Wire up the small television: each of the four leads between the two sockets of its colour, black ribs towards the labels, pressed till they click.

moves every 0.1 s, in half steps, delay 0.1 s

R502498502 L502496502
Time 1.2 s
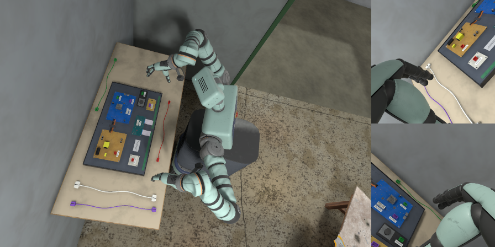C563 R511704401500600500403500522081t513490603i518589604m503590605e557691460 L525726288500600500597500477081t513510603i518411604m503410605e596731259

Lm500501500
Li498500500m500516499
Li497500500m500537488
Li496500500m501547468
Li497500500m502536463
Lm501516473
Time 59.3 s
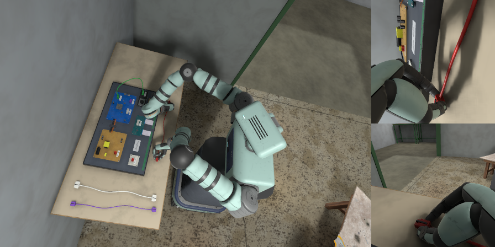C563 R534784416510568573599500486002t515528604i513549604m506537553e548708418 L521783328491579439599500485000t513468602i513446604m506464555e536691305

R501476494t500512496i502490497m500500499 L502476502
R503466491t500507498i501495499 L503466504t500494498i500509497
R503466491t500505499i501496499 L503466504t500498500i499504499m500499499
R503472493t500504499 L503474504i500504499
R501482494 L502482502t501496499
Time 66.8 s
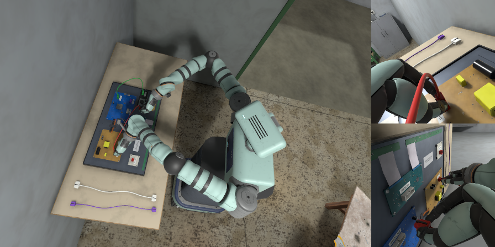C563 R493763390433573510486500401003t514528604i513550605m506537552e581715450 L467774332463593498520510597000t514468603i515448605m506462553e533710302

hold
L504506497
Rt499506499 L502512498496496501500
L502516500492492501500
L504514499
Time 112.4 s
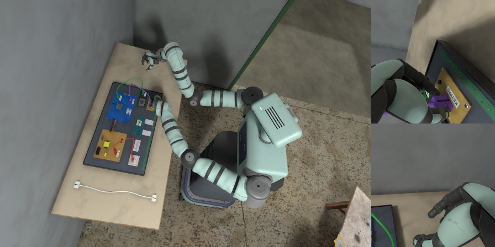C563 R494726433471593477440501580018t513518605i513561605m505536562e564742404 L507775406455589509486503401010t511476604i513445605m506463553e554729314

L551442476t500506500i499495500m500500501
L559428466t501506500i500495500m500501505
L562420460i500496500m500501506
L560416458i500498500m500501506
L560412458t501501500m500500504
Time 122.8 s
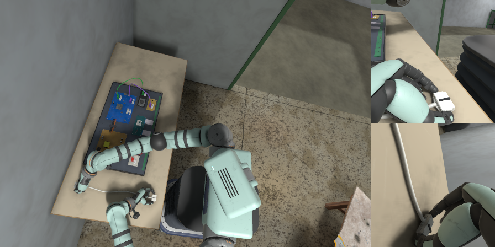C563 R428783290446584507486500401018t512518604i512561605m505536562e519750341 L516784278577563488485500401019t514483604i513439605m506464562e509751195

Rt501500500i501498500 Lt499501500i500502500
Rt502510498i502487497m500500499 Lt500491498i501510498m500500499
R503500504t502521494i503477493m500500497 Lt501480494i503521494m500500498
Rt503529489i505470488 Lt502472490i504529489m500500497
Rm500500497 Li503527489m500500497
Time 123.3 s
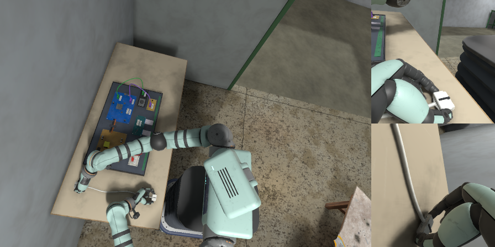C563 R428783290446584507486500401014t512520604i512559605m505536560e519750341 L516784278577563489485500401015t514480604i514441605m506464561e510751195

Rt504529489i505471488m500500497 Lt502472490i504528489m500500497
Lm500500497
Rm500500497
Lt502472489m500500497
hold
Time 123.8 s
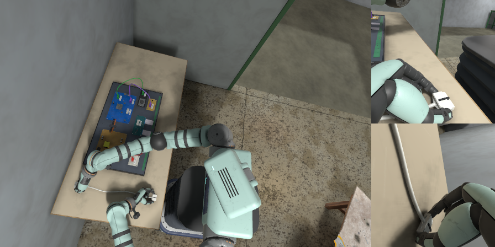C563 R428783290445583507486500401014t512521604i514559605m505536556e519750341 L517784278577563489485500401014t514479604i512442605m506464556e510751195

Rm500500498
R502494502 L500494500m500499498
R502484502 L498482500
R504464501m500501499 L498464500t501475491i505525491
R508440501500500500500t504521493i501477492m500501499 L500444500t499483495i503518495m500499499
R510426500t504513497i499484496m500501499 L500428500t499488497i500513497
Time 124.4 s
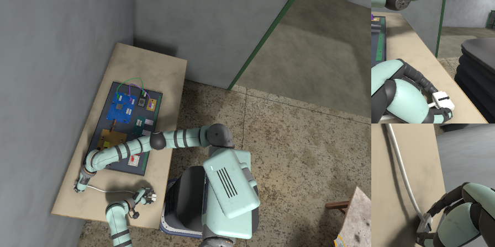C563 R428780290446584508486500401014t511521604i515559606m505537554e519750342 L516780278577563488485500401015t514479604i514441605m506463553e509750194

R508422501i499485496m500501499 L498422502t502487497i496515496
R506420501t503513497 L498422502t504483496i500518495
R506426501i502486496 L498426500t504480494i503520493
R506438499 L498438500t504476492i504522492
R504454499 L500456502t503474491i505525491
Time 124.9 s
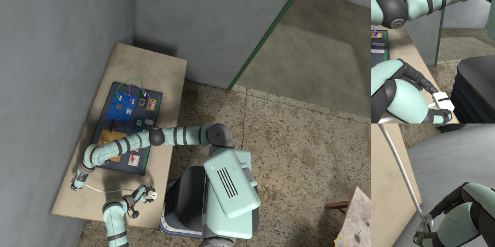C563 R430760290446584508486500401016t514520605i512559605m505538553e515743344 L515760278577563488485500401016t513480604i512441605m506462552e504739193

R504472501t500515496 L500474502t502475491i503523492
Lt501483495i499516495
L502496500t503487497i496513496
Li501512497
hold
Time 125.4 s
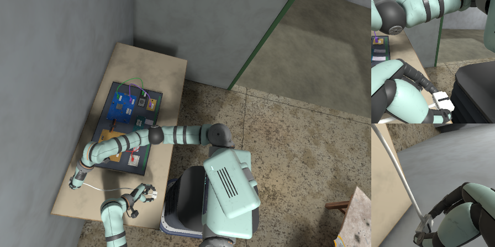C563 R430753290446584508486500401016t514520604i512559605m505538552e514740344 L515754278577563488485500401016t513480604i512441605m506462552e503735193

hold
B499500500
B490500500
B476500499
B462500497
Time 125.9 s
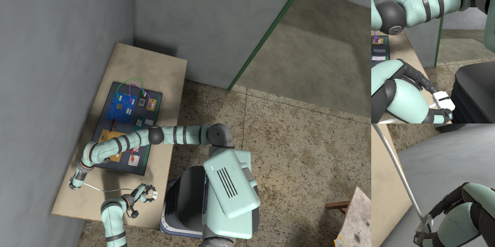C563 R430754290446584507486500401016t514520604i512559605m505538552e516740344 L515754278577563488485500401016t514480604i513441605m506462552e504735193

Rt499514496 B455499497
B457499498
B468500498
B484500499
hold
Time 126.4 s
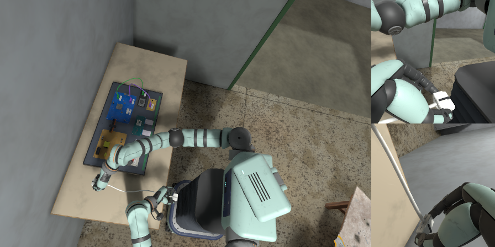C563 R455752289445583508485500401016t512520604i512559605m505538552e537740342 L540753276576564488484500401016t514480604i513441605m506462552e524735191

L486502502
hold
hold
hold
hold
